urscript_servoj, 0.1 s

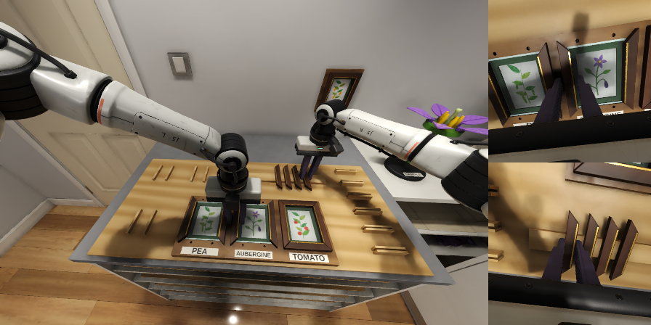R joints 81 28 -85 63 -97 87 35, 586 -215 36, 0 1 -100, 1 100 1, 19. L joints 112 12 -124 105 -74 58 81, 395 38 39, 0 0 -100, -1 -100 0, 28. Torso joints 385. Base. Head 3 43. Camera 153 4 500, 73 3 -68, 4 -100 0
servoj([1.4218, 0.4936, -1.4818, 1.1033, -1.6905, 1.5265, 0.6169]) # right
rq_move(218) # right
servoj([1.9517, 0.2122, -2.1672, 1.8286, -1.2847, 1.0038, 1.4068]) # left
rq_move(199) # left
set_torso([0.385])
set_base([0.000, 0.000, 0.0000])
set_head([0.0440, 0.7505])

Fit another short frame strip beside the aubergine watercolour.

rq_move(240) # right
servoj([1.9509, 0.2131, -2.1683, 1.8301, -1.2870, 1.0011, 1.4085]) # left
rq_move(188) # left
